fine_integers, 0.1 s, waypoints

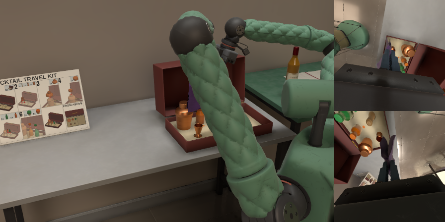R 568 -265 346, 18 33 -93, -87 49 0, 7. L 620 -173 345, 8 15 -99, 87 -49 0, 3. Base. Camera -210 1086 956, 54 -71 -45, -79 -61 0
56787,-26549,34617,-14070,24216,2773,734,62012,-17264,34461,-26352,-15325,-2227,341,0,0,0

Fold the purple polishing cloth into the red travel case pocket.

56550,-26664,34728,-13999,24310,2648,615,61789,-17357,34573,-26515,-15249,-2137,409,-6789,-8478,-12
